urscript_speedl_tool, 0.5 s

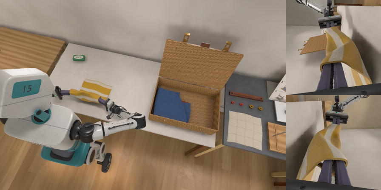R -349 1300 606, -85 5 53, 5 -98 17, 7. L -521 1300 650, 100 5 7, -4 98 -17, 4. Base. Camera 1412, 3 90 44, 100 -3 0

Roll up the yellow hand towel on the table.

speedl(in_tool([0.018, -0.056, -0.007, 0.19, -0.01, 0.55]), a=5) # right
rq_move(251) # right
speedl(in_tool([0.018, 0.056, -0.005, -0.19, 0.00, -0.55]), a=5) # left
rq_move(255) # left
set_base([0.000, 0.000, 0.000])
